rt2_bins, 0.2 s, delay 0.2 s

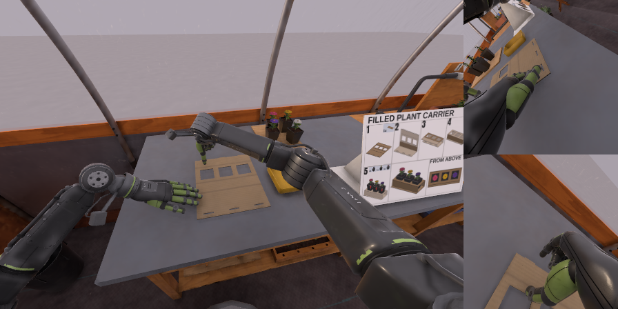R 633 -13 850, 0 0 -100, 100 -1 0, 37, tips 15 11 124, 15 82 125, 6 44 75, -10 40 66, -21 39 59. L 430 120 807, 3 -11 -99, -2 99 -11, 28, tips 55 -104 74, 26 -140 101, 5 -153 102, -17 -145 97, -39 -120 89. Base. Camera 106 -17 1284, 75 -16 -64, -21 -98 0

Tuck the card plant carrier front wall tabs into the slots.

0 127 127 119 128 128 128 156 128 128 128 128 128 128 128 128 128 128 128 128 128 128 128 127 129 112 128 128 128 180 128 128 128 128 128 128 128 128 128 128 128 128 128 128 128 128 128 128
